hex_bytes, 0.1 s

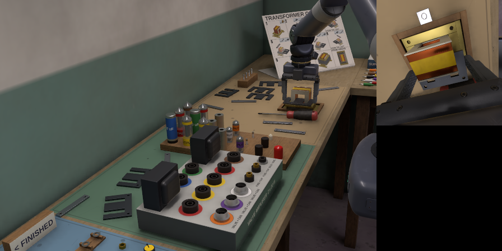R 362 482 1409, -1 100 1, 89 1 -46, 95. Base. Camera 1329, -2 37 93, 100 7 0

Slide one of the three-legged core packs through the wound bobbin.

8637FD82580080080037D800800800
